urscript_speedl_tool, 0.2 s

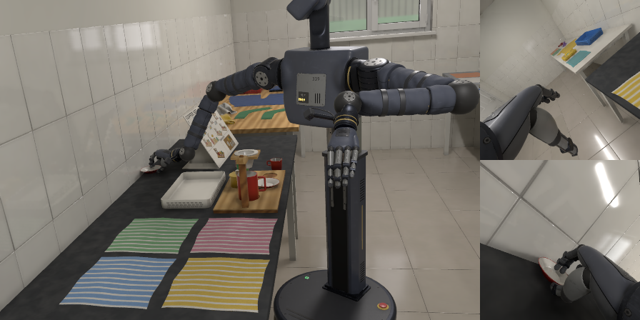R -468 679 2093, -52 79 34, -66 -62 44, 26, tips 15 25 124, 24 65 126, 6 66 125, -10 40 67, -21 39 60. L 209 423 1085, -8 97 -24, 30 26 92, 96, tips 15 12 123, 21 -104 125, 4 -106 126, -13 -106 122, -28 -104 102. Base. Camera 706, -3 31 95, 100 8 0

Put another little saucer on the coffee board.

speedl(in_tool([0.001, 0.006, -0.002, 0.00, 0.00, 0.00]), a=5) # right
rq_move(195) # right
set_thumb([0.000, 0.000, 0.000]) # right
set_index([0.000, -0.015, 0.000]) # right
set_middle([0.000, -0.013, 0.000]) # right
set_ring([0.000, 0.000, 0.000]) # right
set_little([0.000, 0.000, 0.000]) # right
speedl(in_tool([0.000, 0.000, 0.000, 0.00, 0.00, 0.00]), a=5) # left
rq_move(1) # left
set_thumb([0.000, 0.000, 0.000]) # left
set_index([0.000, 0.000, 0.000]) # left
set_middle([0.000, 0.000, 0.000]) # left
set_ring([0.000, 0.000, 0.000]) # left
set_little([0.000, 0.000, 0.000]) # left
set_base([0.000, 0.000, 0.00])
